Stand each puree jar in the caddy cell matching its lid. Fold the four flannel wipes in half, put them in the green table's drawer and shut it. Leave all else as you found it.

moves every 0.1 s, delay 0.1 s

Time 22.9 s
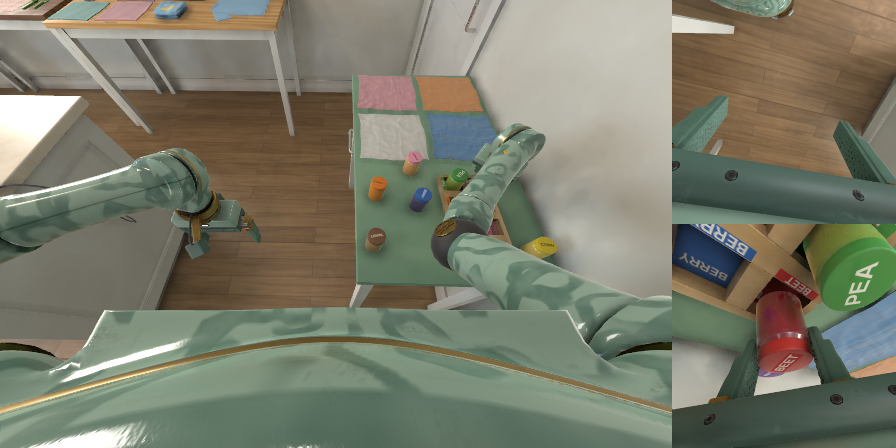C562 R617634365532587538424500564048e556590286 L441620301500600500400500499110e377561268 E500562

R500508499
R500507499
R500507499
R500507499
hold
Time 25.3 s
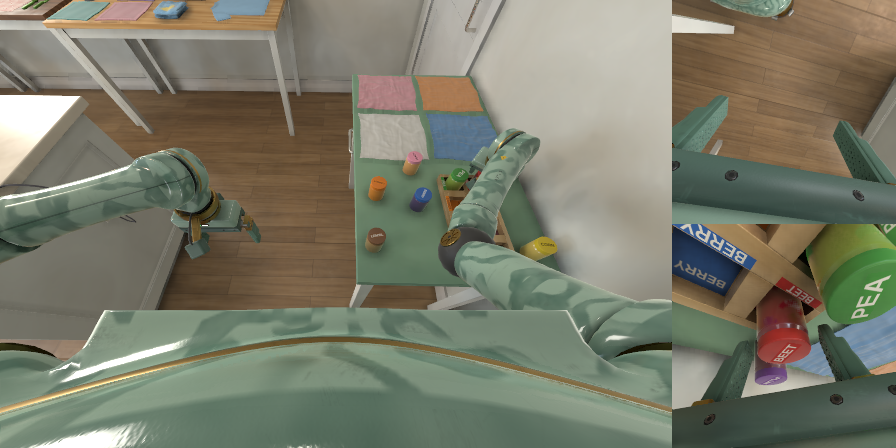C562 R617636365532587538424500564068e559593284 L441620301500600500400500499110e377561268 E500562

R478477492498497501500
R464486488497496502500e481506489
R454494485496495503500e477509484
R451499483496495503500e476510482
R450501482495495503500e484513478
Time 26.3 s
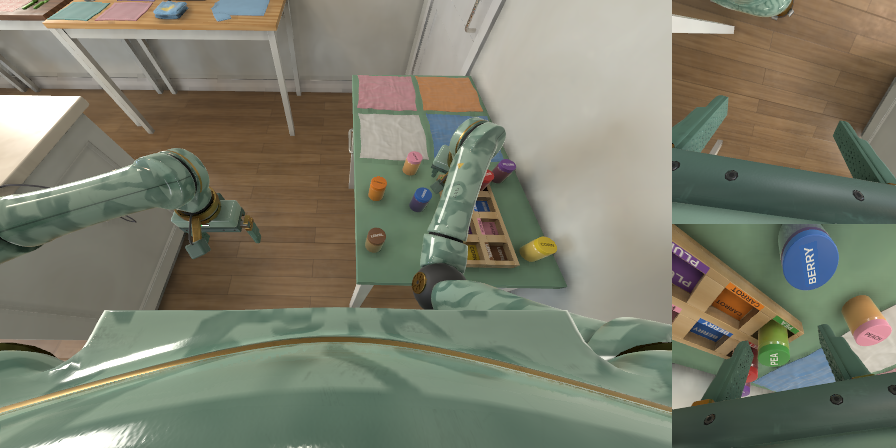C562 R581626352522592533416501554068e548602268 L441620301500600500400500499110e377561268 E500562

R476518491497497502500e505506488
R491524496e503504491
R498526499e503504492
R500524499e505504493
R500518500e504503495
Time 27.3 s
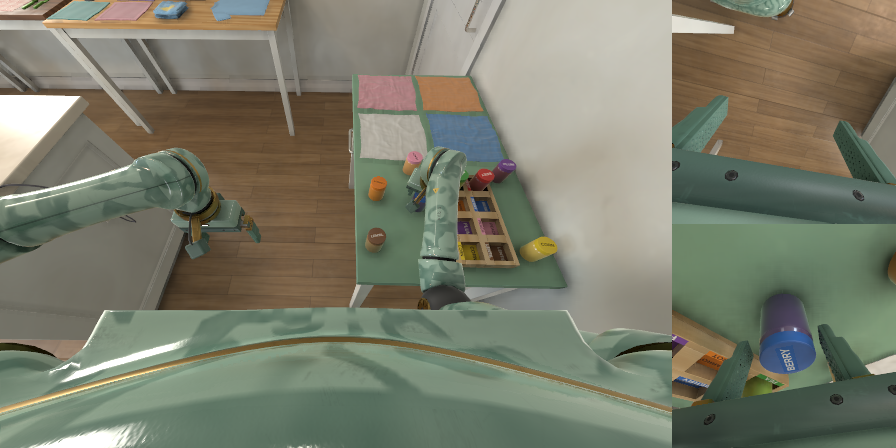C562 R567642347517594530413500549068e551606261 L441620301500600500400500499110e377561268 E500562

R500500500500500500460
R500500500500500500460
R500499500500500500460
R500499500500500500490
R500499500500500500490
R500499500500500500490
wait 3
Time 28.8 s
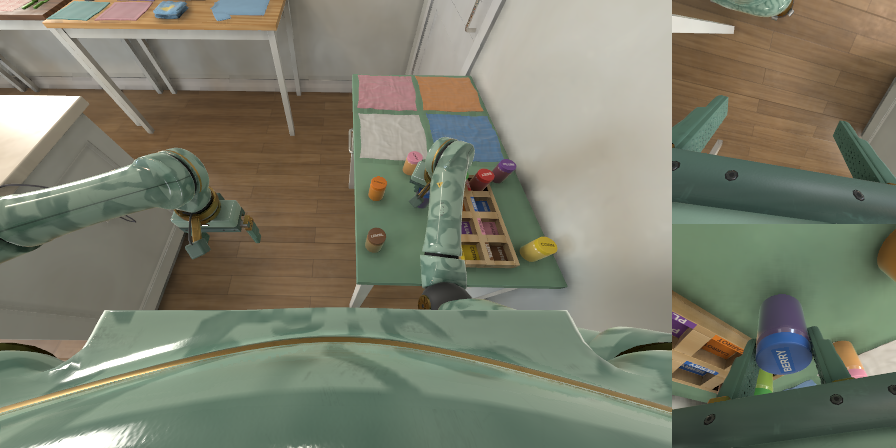C562 R568634347517594530413500549049e551605262 L441620301500600500400500499110e377561268 E500562

R539483498500504500500e524499507
R549492497500504500500e525499504
R550497497500504500500e524499503
R551499497500504500500e524498503
R550499496500504500500e524498503
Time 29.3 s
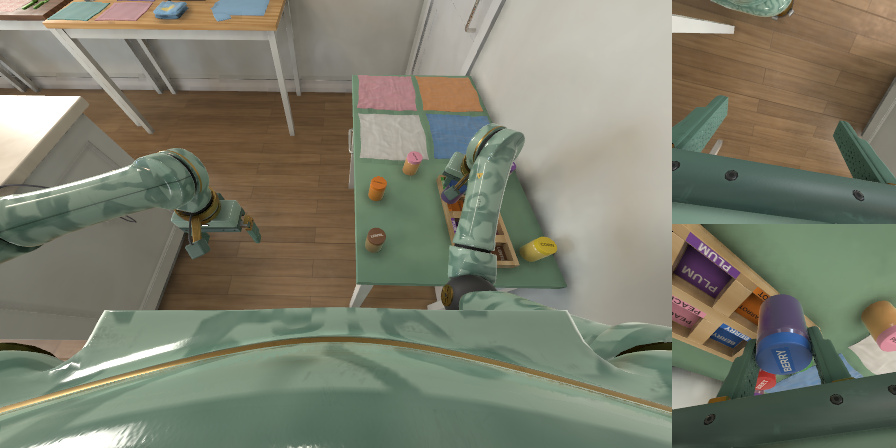C562 R589628347518594529416499554049e562604265 L441620301500600500400500499110e377561268 E500562

R550499496500504499500e523497504
R549500496500505499500e522496504
R543504497501504500500e514495505
R534508498501503500500e501496507
R519512498e494498505
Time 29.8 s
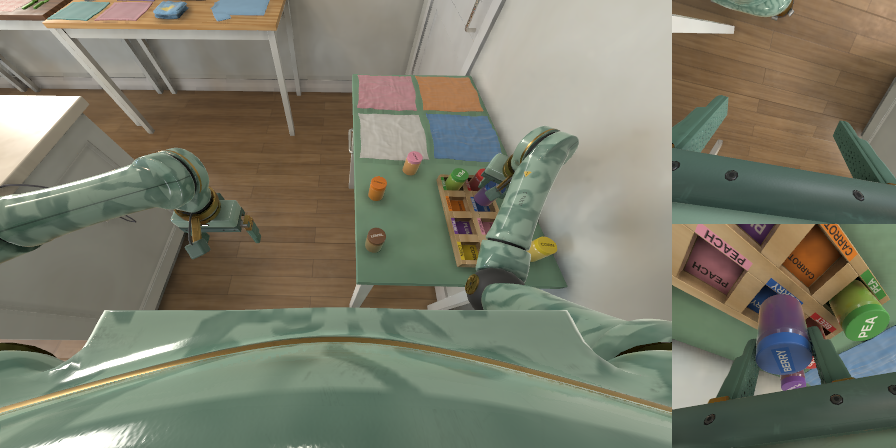C562 R614629345520594528420499560049e573602268 L441620301500600500400500499110e377561268 E500562

R506512499
R499508499
hold
hold
hold
R500500501
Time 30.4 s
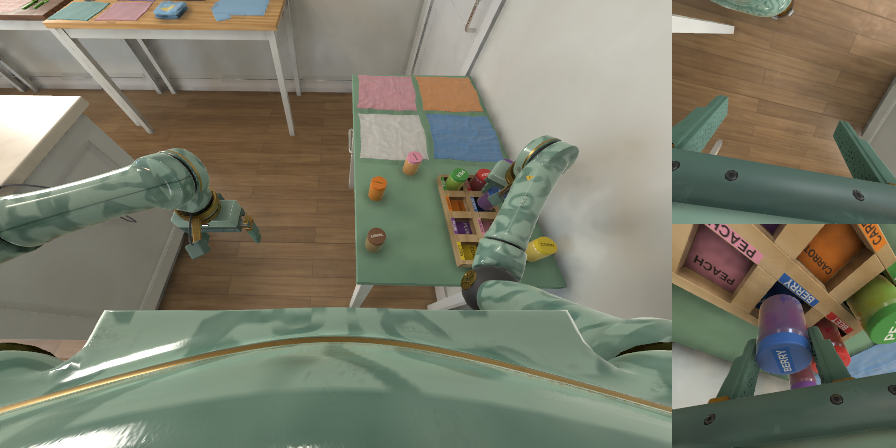C562 R617634345521594528421499561049e571602269 L441620301500600500400500499110e377561268 E500562

R501502502
R501505501
R501507500
R500508499
R500508499e492500502
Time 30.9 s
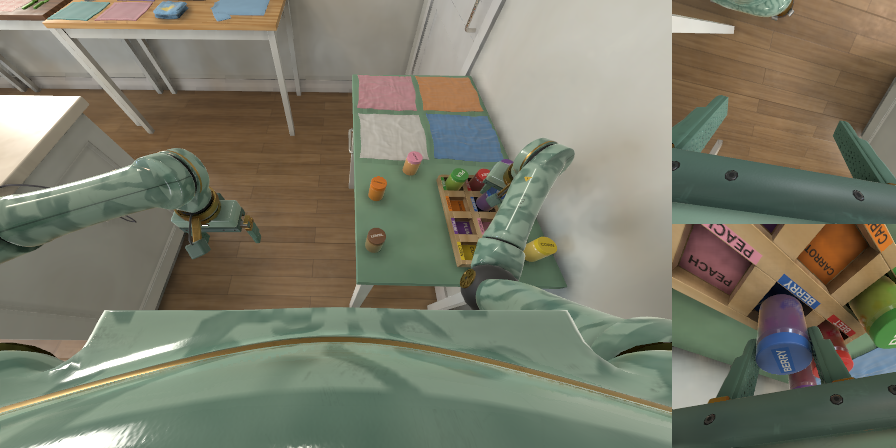C562 R617636345521594528421499561049e571602269 L441620301500600500400500499110e377561268 E500562

R500508499e490500503
R499507500e491499503
Re495499502
R500501499
R500500499
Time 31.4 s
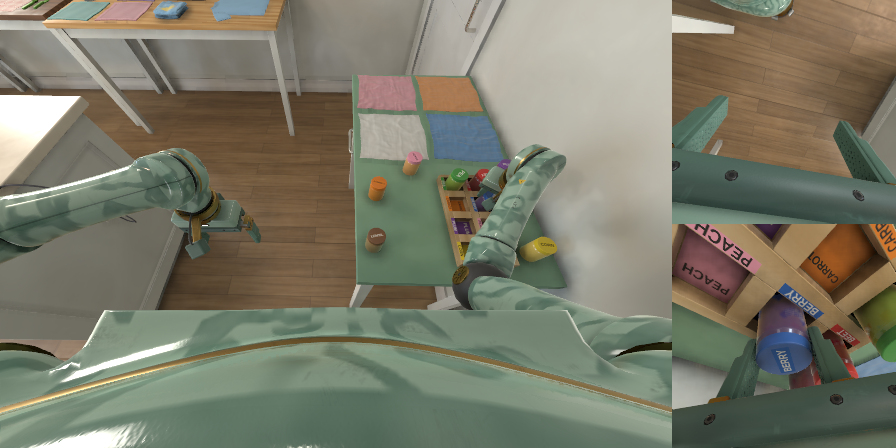C562 R617640345521594528421500561049e567602270 L441620301500600500400500499110e377561268 E500562

hold
R500500500500500500520
hold
hold
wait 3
R500493499
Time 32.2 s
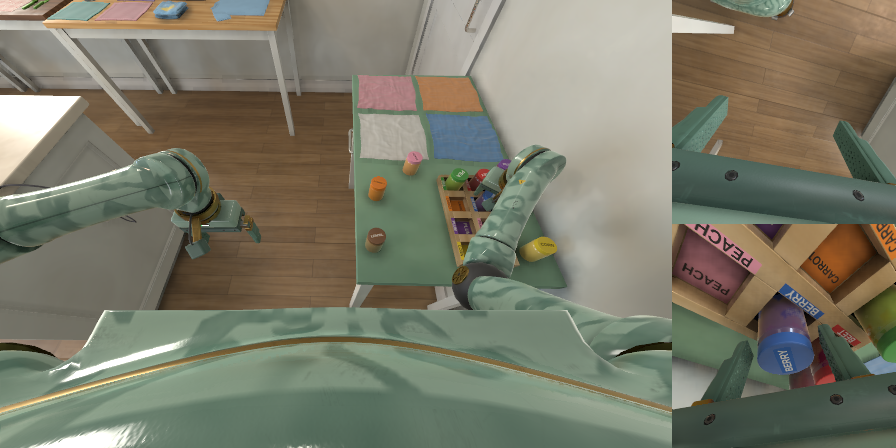C562 R617640345521594528421499561069e567602270 L441620301500600500400500499110e377561268 E500562

R500485500
R499475500
R496471501
R482475503499497500500e499499502
R466484505499494500500e491501499
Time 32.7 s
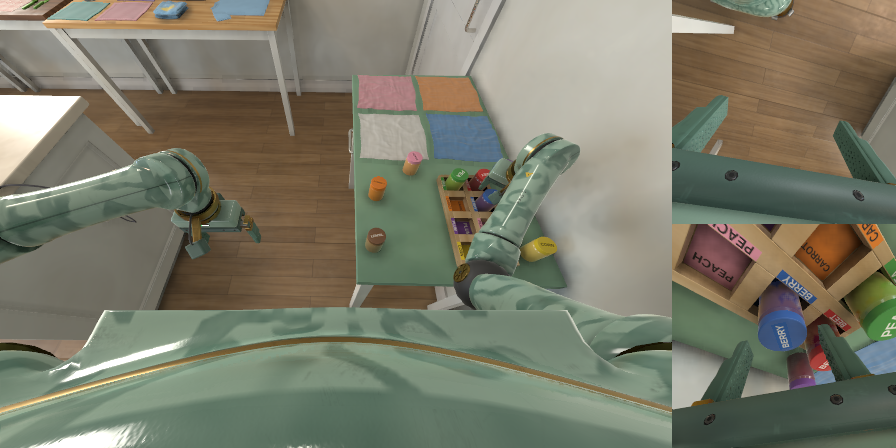C562 R616631345521594528421499561069e568601272 L441620301500600500400500499110e377561268 E500562

R455493507500492500500e483503497
R450497508500492500500e478503497
R449500508500491500500e477502497
R449500508500491500500e476500497
R449501508500491501500e476499498
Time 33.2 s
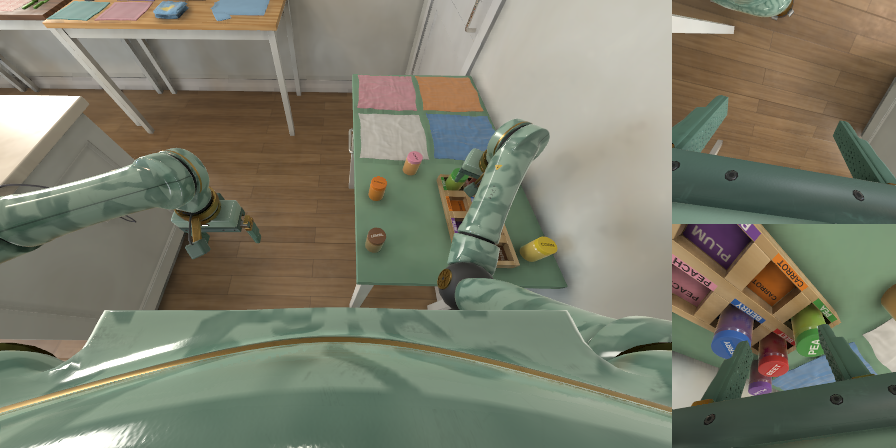C562 R594627349518594530413500550069e559602270 L441620301500600500400500499110e377561268 E500562

R449500508500491501500e477498499
R450500508500491500500e478497499
R450499508500492500500e486498499
R449500508500492500500e492498500
R449501508499491500500e497499502
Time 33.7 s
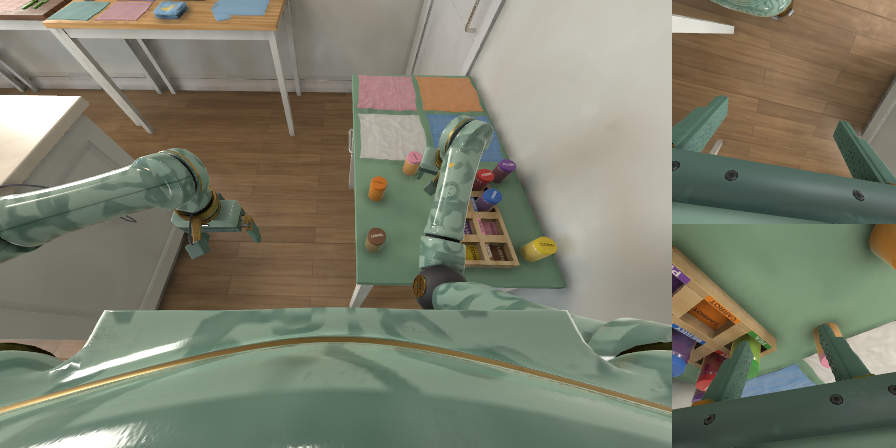C562 R568627353513594532407500536069e548601269 L441620301500600500400500499110e377561268 E500562

R449500508500491501500e496497504
R450500508500491501500e496496505
R452503507500492501500e496496506
R458509506500492500500e497497505
R474516504e497499501
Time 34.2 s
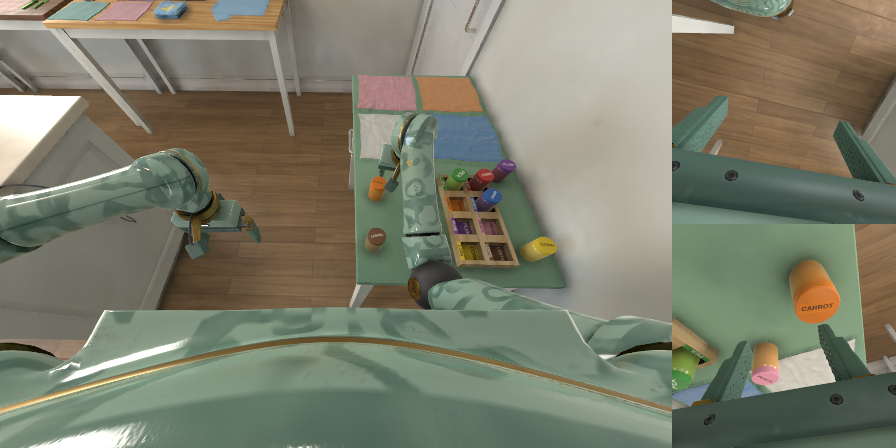C562 R542628357508594533402501521069e546600271 L441620301500600500400500499110e377561268 E500562

R489521501e497501497
R498524499e502503495
R500523499e503503495
R501519500
R500514500
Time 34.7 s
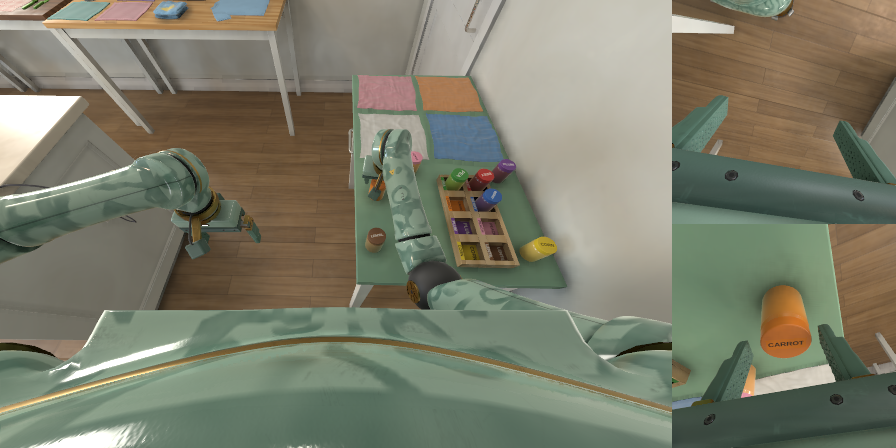C562 R535637358507594533402501517069e546600270 L441620301500600500400500499110e377561268 E500562

R501508500
R501502499
hold
hold
R500499500500500500460
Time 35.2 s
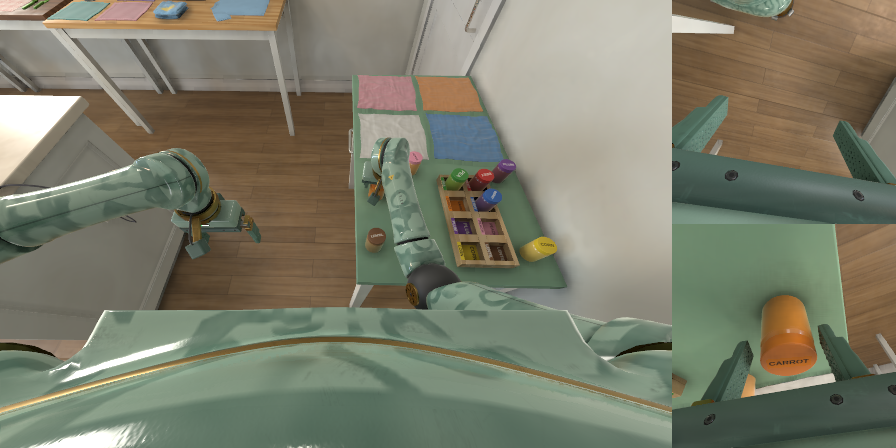C562 R535642358506594533402500517069e545601269 L441620301500600500400500499110e377561268 E500562

R500500500500500500460
R500500500500500500460
R500500500500500501490
R500500500500500501490
R500500500500500500490
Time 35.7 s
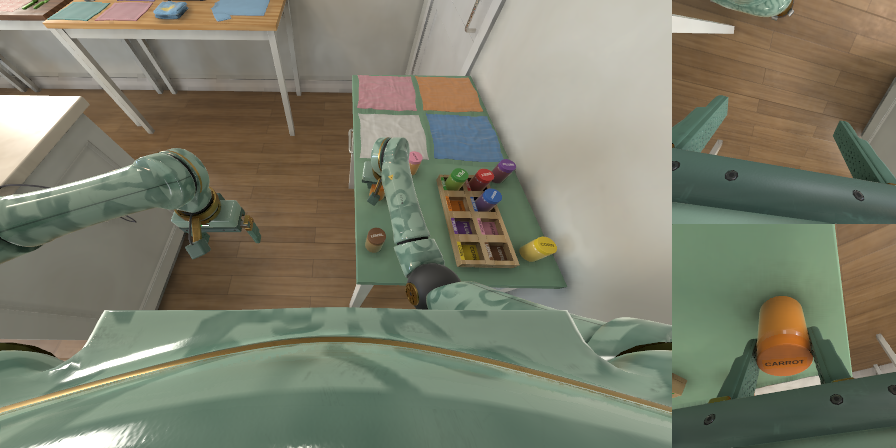C562 R535642358506594533402500517048e545600269 L441620301500600500400500499110e377561268 E500562

hold
hold
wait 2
R500492500
R501482500
R504471500e507499505
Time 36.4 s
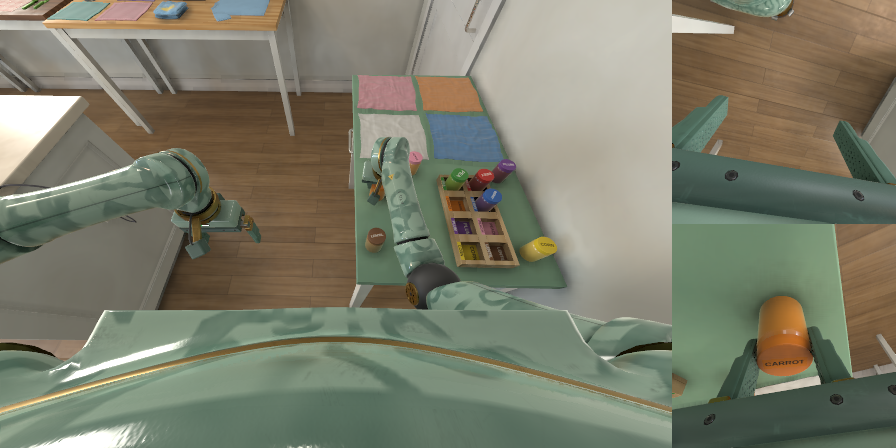C562 R535641358506594533402500517048e545600269 L441620301500600500400500499110e377561268 E500562

R510467498500501500500e512500506
R526474495500505500500e517502503
R542485492500510500500e521505497
R551493490500512500500e515506493
R553497489500512500500e509506492
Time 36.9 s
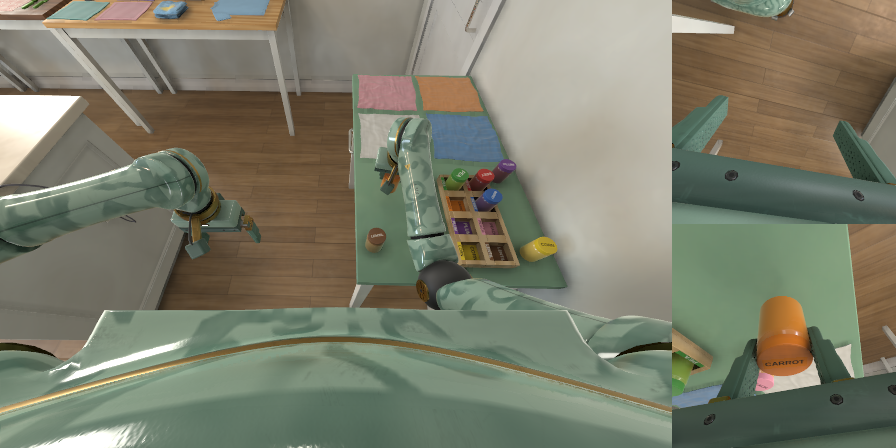C562 R545629356508594533403500524048e552601270 L441620301500600500400500499110e377561268 E500562

R552500489500512500500e511505492
R552500489500512500500
R553499489500512500500e509502496
R553499489500512499500
R551500489500511499500
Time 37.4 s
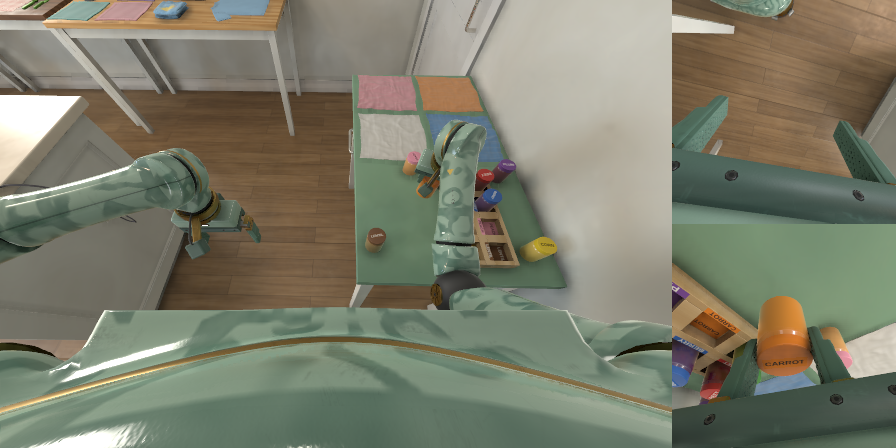C562 R572629351514594531410499544048e557604267 L441620301500600500400500499110e377561268 E500562

R550500489500511499500
R545504490500510500500e517501499
R537509492500509500500e513501498
R522512495e503501498
R507512498e493501499
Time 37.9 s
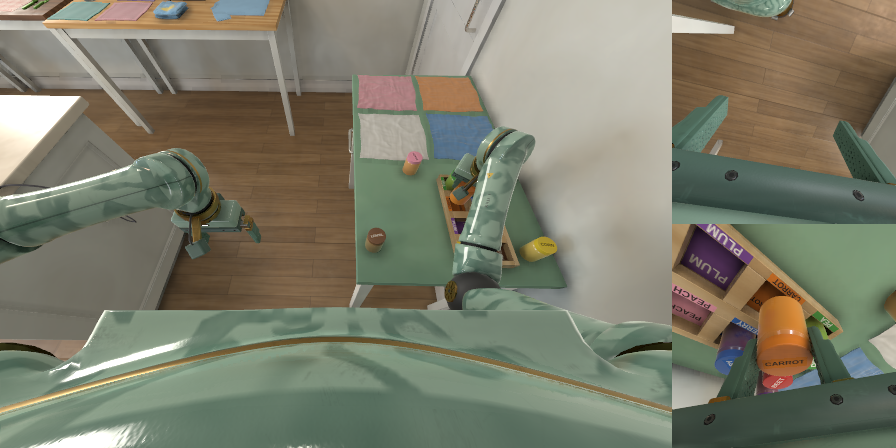C562 R596631346520594527420499560048e564604266 L441620301500600500400500499110e377561268 E500562

R499508500
hold
hold
hold
R499500498
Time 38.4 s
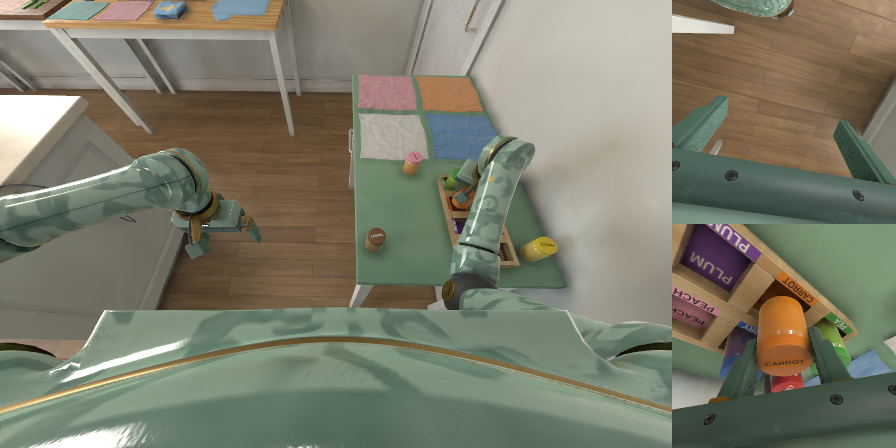C562 R598634346520594527421500561048e563604266 L441620301500600500400500499110e377561268 E500562

R499501497
R499504497
R499506499e491500500
R500508500e487499502
R500508500e488498502
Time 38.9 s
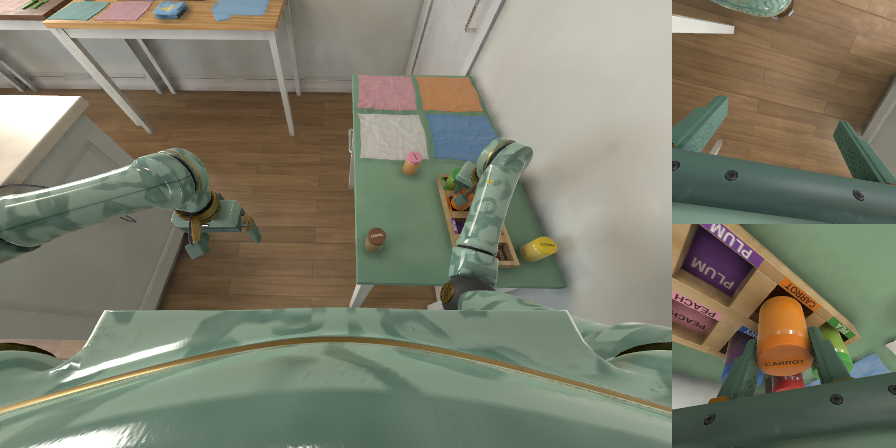C562 R597636345520594527420500561048e561604265 L441620301500600500400500499110e377561268 E500562

R500508499
R500507499
hold
hold
R500500500
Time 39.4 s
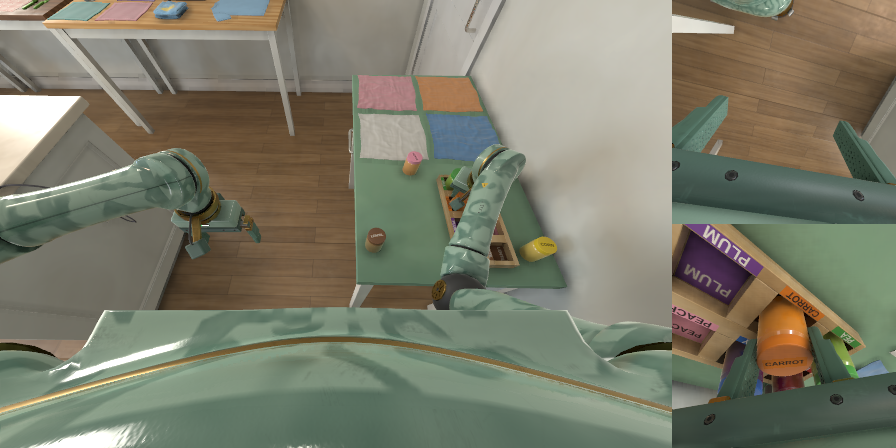C562 R597640345521594527420500561048e558604266 L441620301500600500400500499110e377561268 E500562

hold
R500500500500500500520
hold
hold
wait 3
R500493500
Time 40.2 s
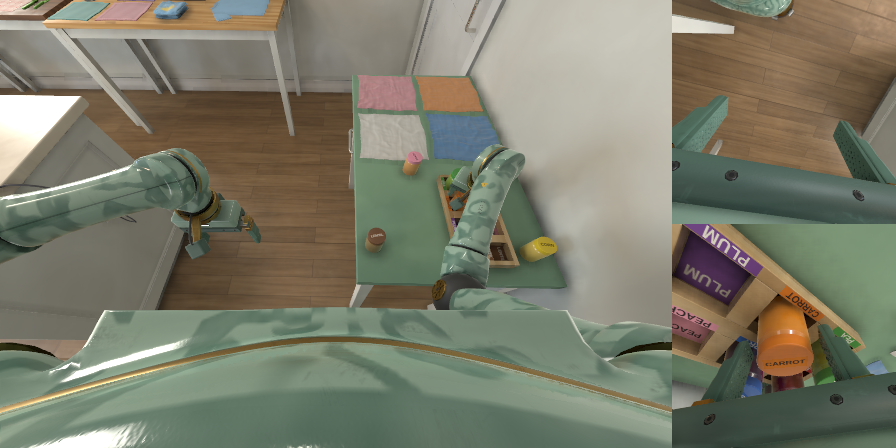C562 R597640345521594527420500561068e558604266 L441620301500600500400500499110e377561268 E500562

R500485500
R500476500
R498471503e506497507
R489474514501496500500e504494513
R480483526502492500500e498491517
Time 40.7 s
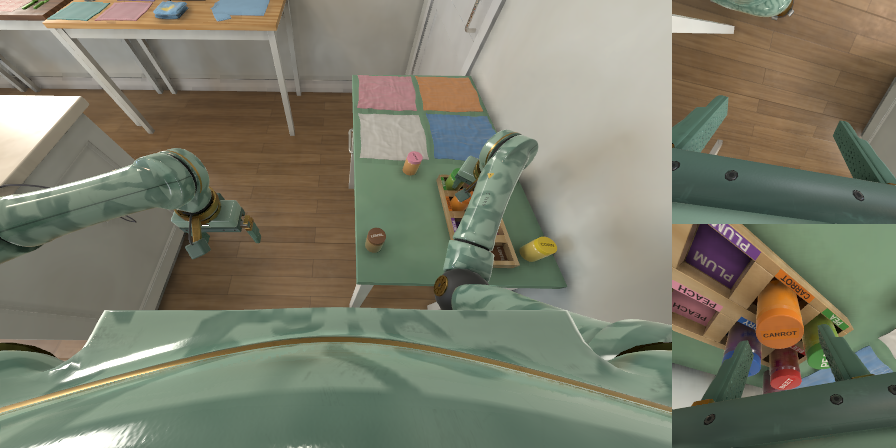C562 R596630347521594528420500560068e559603268 L441620301500600500400500499110e377561268 E500562

R473492536502490499500e492488521
R470496540502489499500e491486522
R468498541503489499500e491484522
R468499541503488499500e491483522
R468499541503488499500e491481523
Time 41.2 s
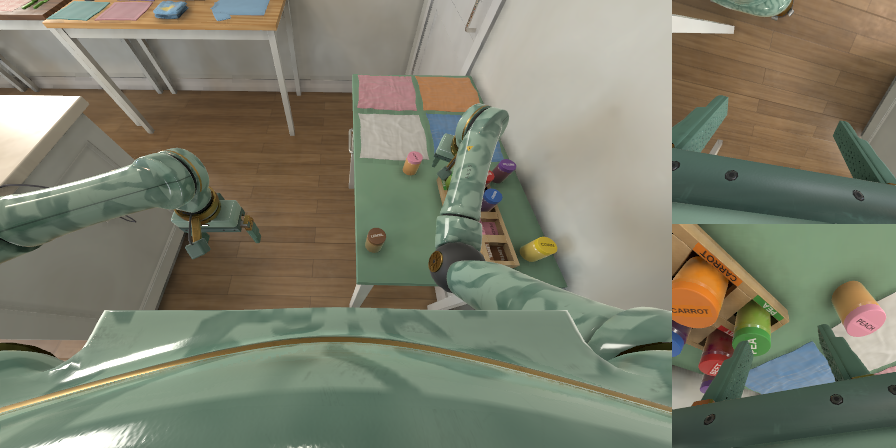C562 R582627365516593534410499544068e556597278 L441620301500600500400500499110e377561268 E500562

R468500541503488499500e493480523
R469503539503489499500
R473508533503490499500
R484515521502494500500
R493521509
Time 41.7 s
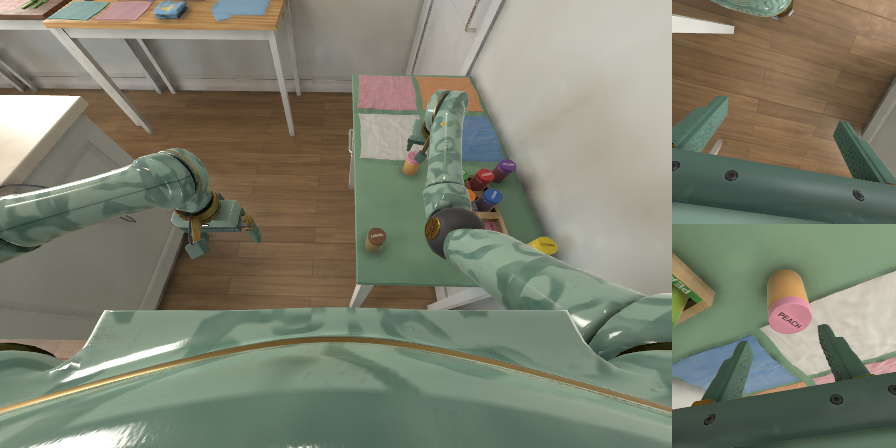C562 R568628383512591540404500528068e552586290 L441620301500600500400500499110e377561268 E500562

R498524502
R500524500
R500520499
R500514499
R500507499
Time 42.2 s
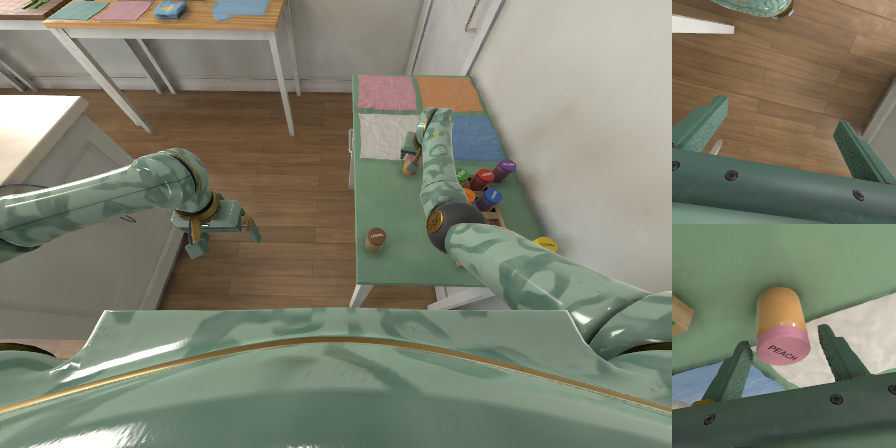C562 R566640386510591541403500526068e553584291 L441620301500600500400500499110e377561268 E500562

hold
hold
R500500500500500500460
R500500500500500500460
R500499500500500500460
R500499499501500500490
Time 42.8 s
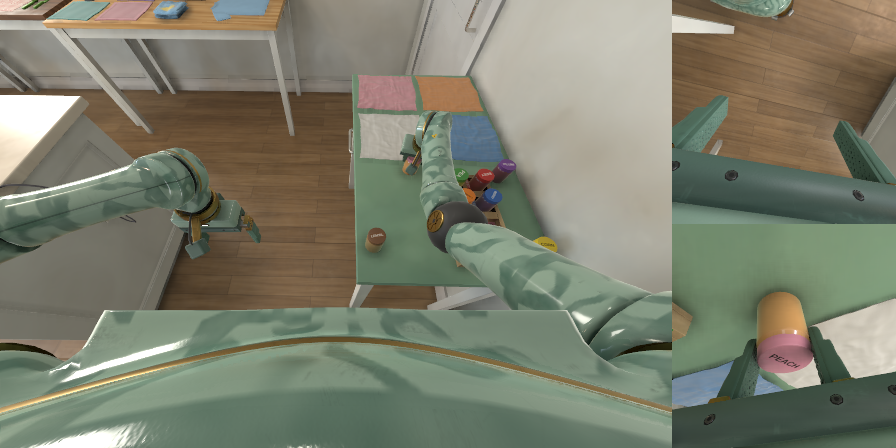C562 R566641386510591541403500526048e553584292 L441620301500600500400500499110e377561268 E500562

R500499499501500500490
R500499499500500500490
hold
hold
hold
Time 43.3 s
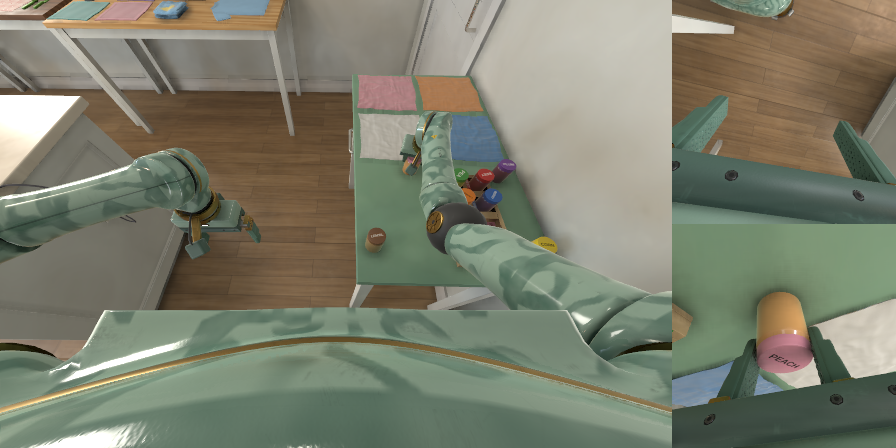C562 R566641386510591541403499526048e553584291 L441620301500600500400500499110e377561268 E500562

hold
R500492500
R500482500
R500471500e500500499
R500464499e501500500
R502462497
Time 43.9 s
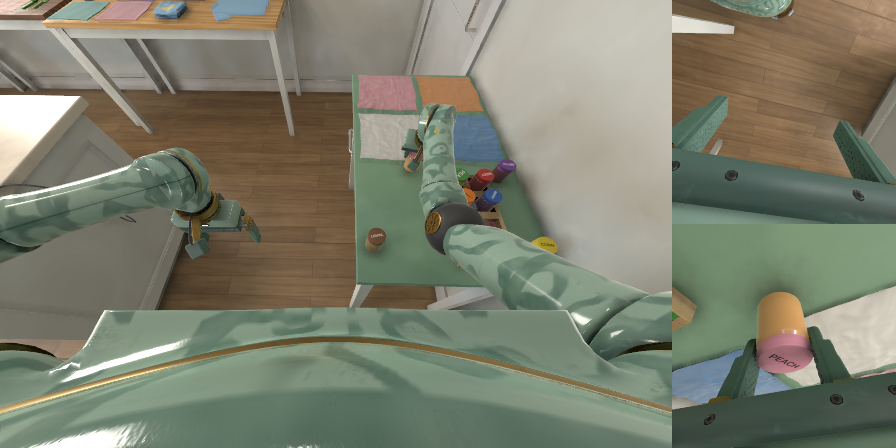C562 R566635386510591541403499526048e552585291 L441620301500600500400500499110e377561268 E500562

R505464494
R515472483500503500500
R525482471500506499500
R531492463500507499500e510523478
R533497461499508500500e513523476
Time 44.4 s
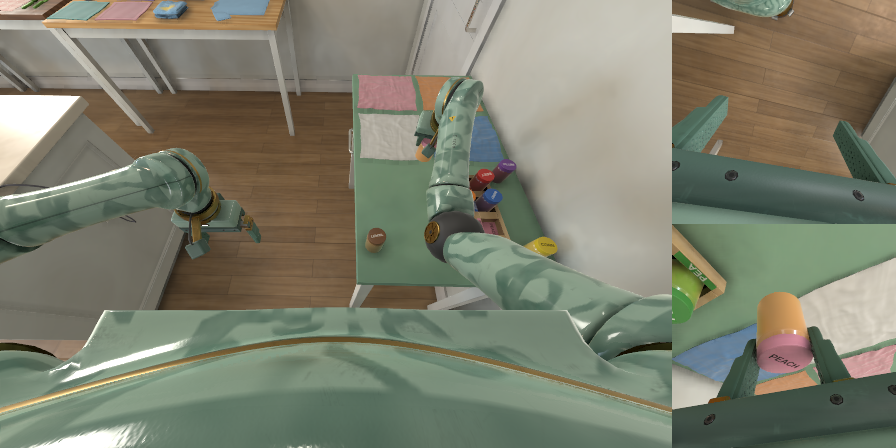C562 R572620379512590541404499529048e553588287 L441620301500600500400500499110e377561267 E500562

R534500461499508500500e513521476
R534501461500508500500e512519476
R533500461500508500500e512517476
R534500460499508499500e513515476
R534500460499508499500e514514477
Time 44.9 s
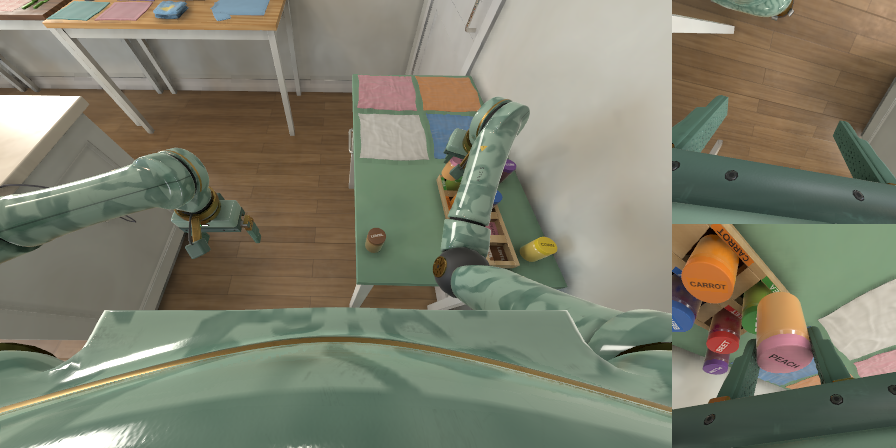C562 R588619360517590539409499542048e559599275 L441620301500600500400500499110e377561268 E500562

R534500460500507500500e515513477
R534500460500507500500e515511477
R534500460499508500500e515509477
R534501460499508500500e514508477
R533503462500508499500e512508478
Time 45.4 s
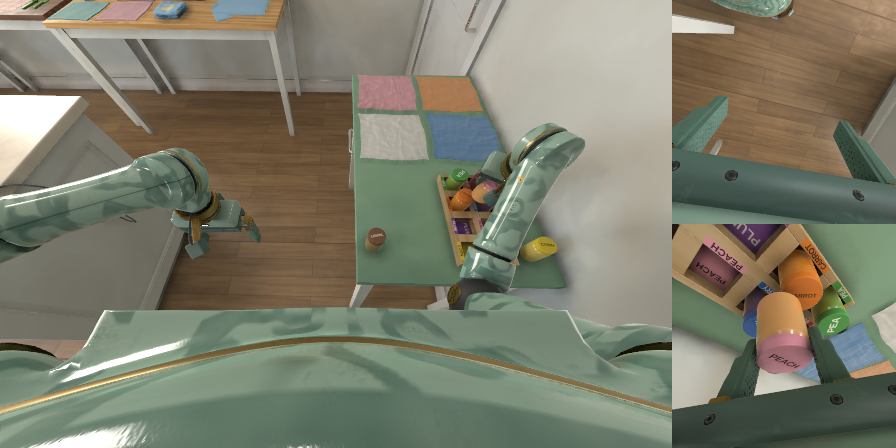C562 R605619340522590536415499553048e566605263 L441620301500600500400500499110e377561268 E500562

R527511470500506499500
R518519479499504500500
R508524489
R503525496500501500500
R501521499e490501494
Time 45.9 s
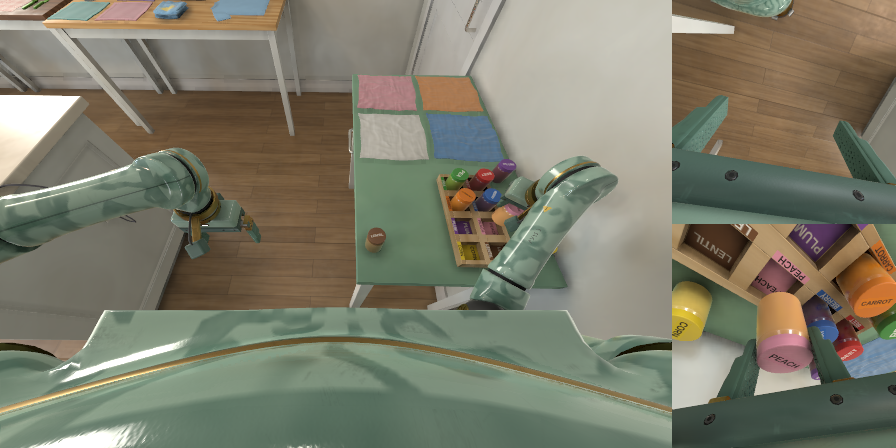C562 R617626326525591534420500561048e566608254 L441620301500600500400500499110e377561268 E500562

R500516499e494501495
hold
R499502500
hold
hold
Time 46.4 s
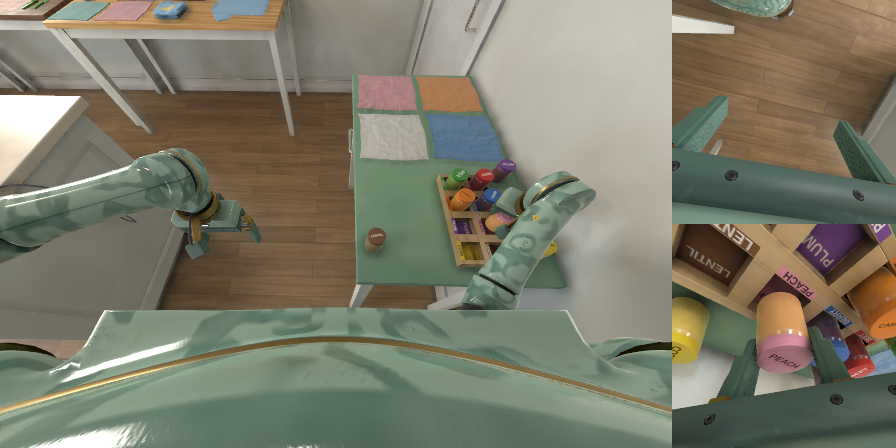C562 R617633326526591534421500561048e563609253 L441620301500600500400500499110e377561268 E500562

R500501499
R499503498
R499505498
R500506499
R500508500
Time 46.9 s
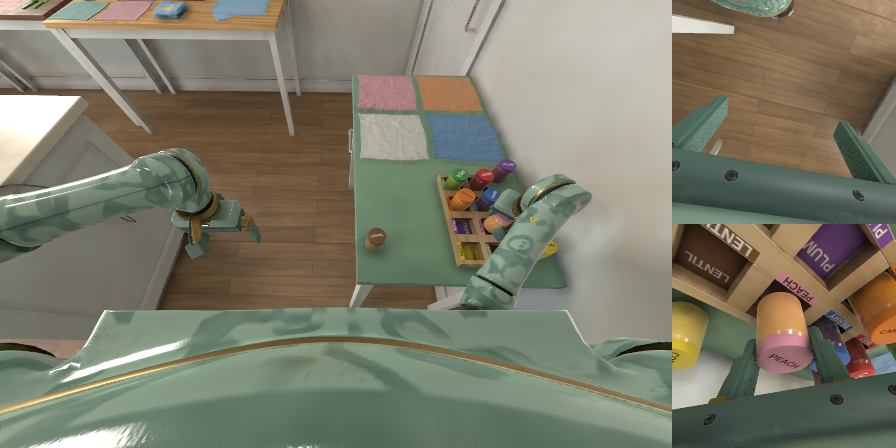C562 R617635326526591534421500561048e562609252 L441620301500600500400500499110e377561268 E500562

R500508500
R500508499
R500507499
R500504499
R500501500
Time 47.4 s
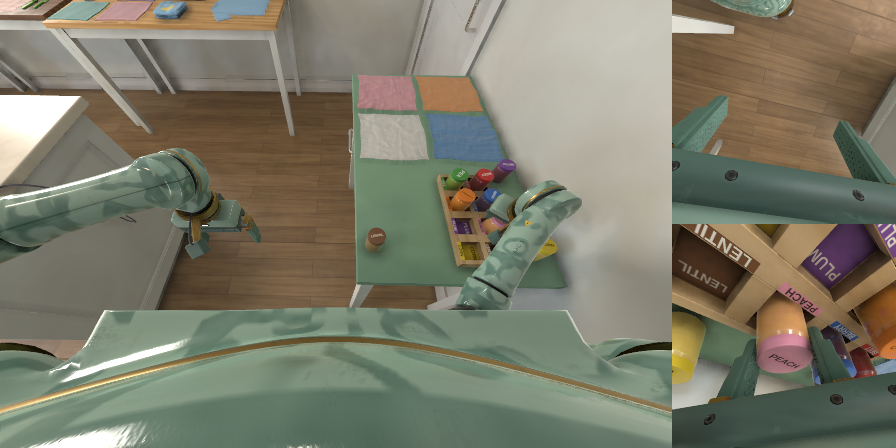C562 R617639326526591534421500561048e561609252 L441620301500600500400500499110e377561268 E500562

hold
hold
hold
R500500500500500500520
hold
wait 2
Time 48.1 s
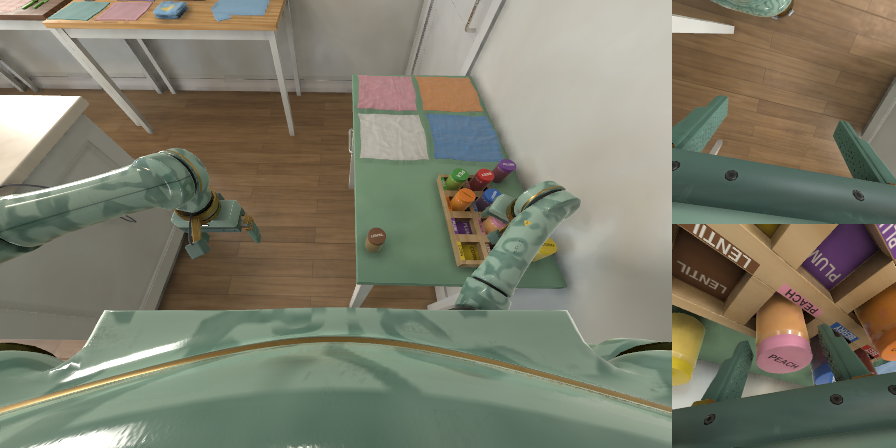C562 R617640326526591534421500561068e561609252 L441620301500600500400500499110e377561268 E500562

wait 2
R500493499
R500484499e507500500
R501475499e511500501
R503471497e514499503
R515475489499504501500e519499502
R528483479498508502500e524498499
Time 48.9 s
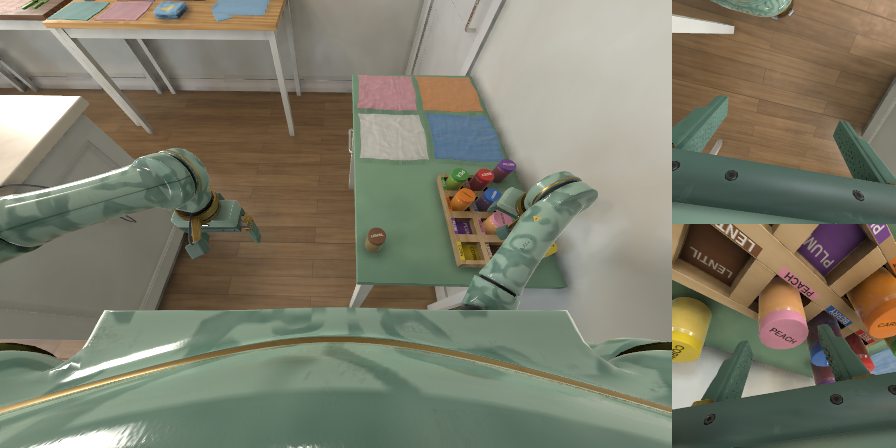C562 R617631325526591534421500561068e564609252 L441620301500600500400500499110e377561268 E500562

R537492471497511503500e526498495
R541498468497512503500e526498494
R539504469497512503500e522498494
R535508472497511503500e517498495
R522515482498507502500e505499498
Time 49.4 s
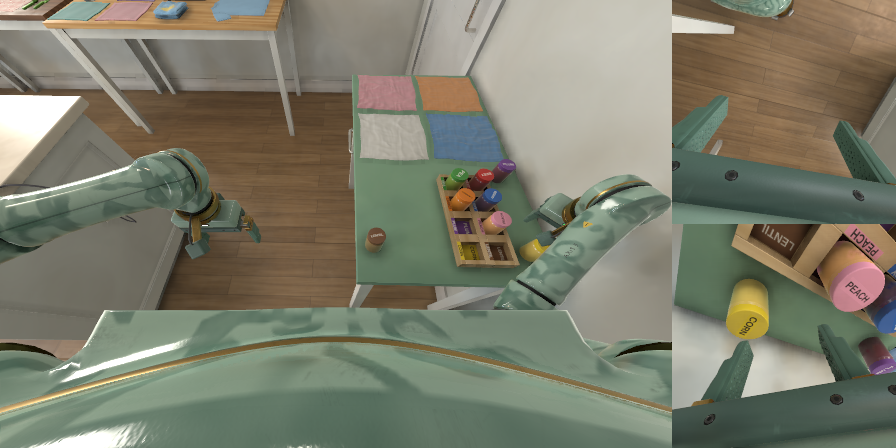C562 R635627312527593525433500574068e576608250 L441620301500600500400500499110e377561268 E500562

R510521492e493501500
R502524498e487502501
R500523500e487502501
R499519500e490502501
R499514500
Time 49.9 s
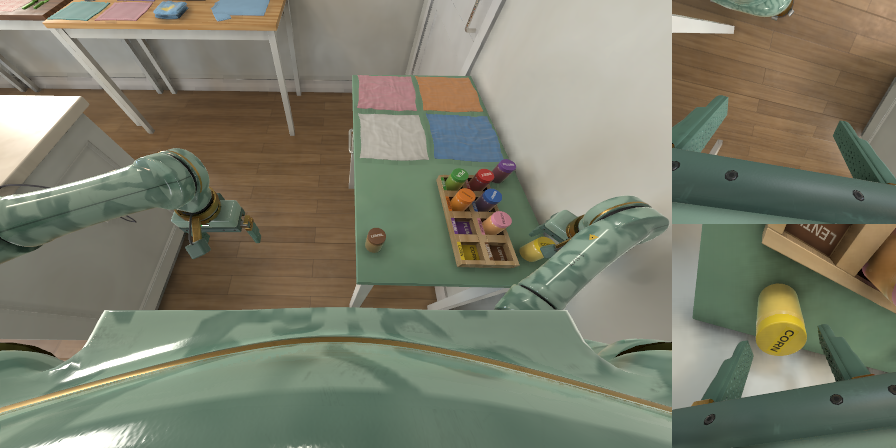C562 R641638307527594521438500578068e575609250 L441620301500600500400500499110e377561268 E500562

R500507499
hold
R500500500
hold
R500500500500500500460
R500500500500500500460
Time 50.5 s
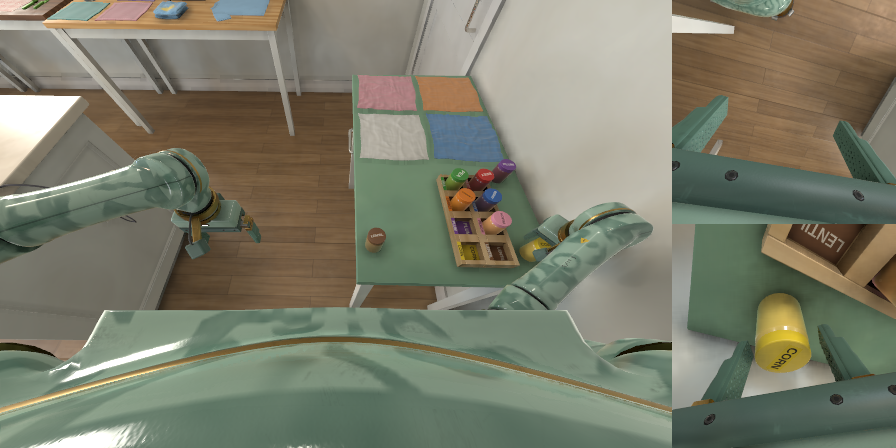C562 R641642307527594521438500578068e573609251 L441620301500600500400500499110e377561268 E500562

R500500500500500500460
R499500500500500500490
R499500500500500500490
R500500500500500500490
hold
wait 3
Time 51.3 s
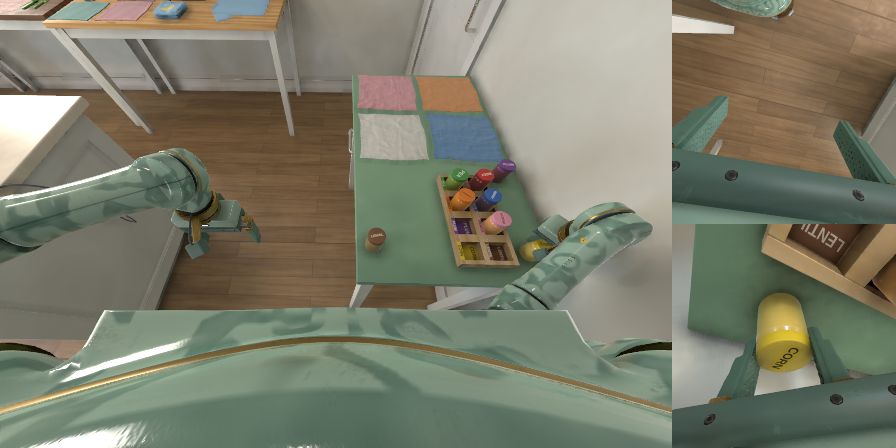C562 R641642307527594521438500578048e573609251 L441620301500600500400500499110e377561268 E500562

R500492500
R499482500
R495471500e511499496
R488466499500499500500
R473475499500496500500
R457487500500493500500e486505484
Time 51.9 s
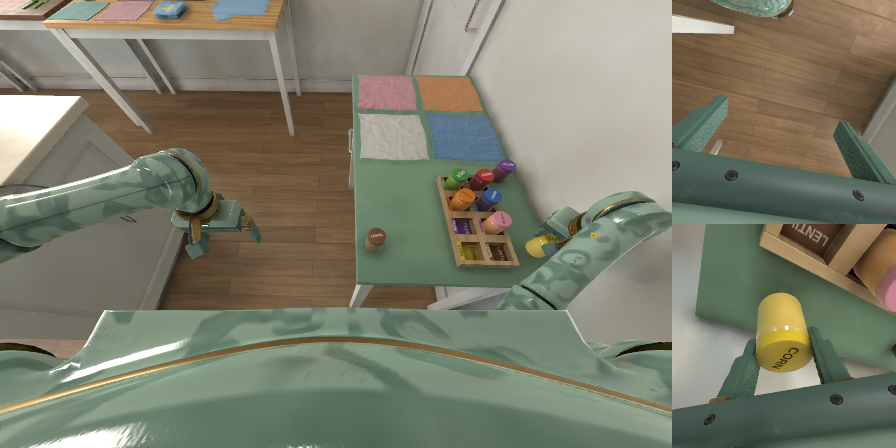C562 R638632307527594522438500578048e576609249 L441620301500600500400500499110e377561268 E500562

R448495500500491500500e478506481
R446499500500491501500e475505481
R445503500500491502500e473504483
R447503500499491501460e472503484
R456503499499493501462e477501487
